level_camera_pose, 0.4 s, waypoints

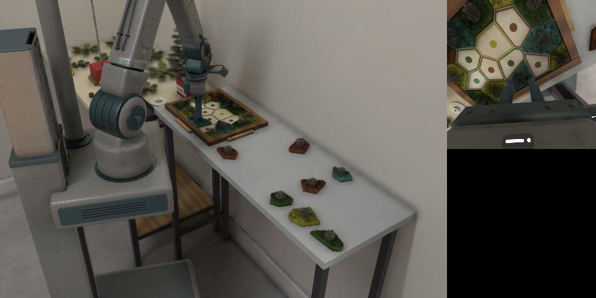R -88 789 1414, 0 100 0, 8 0 -100, 30. Camera 1621, 0 55 83, 100 1 0
R478697604500600500508500400030

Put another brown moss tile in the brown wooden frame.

R503693578500600500508500400040
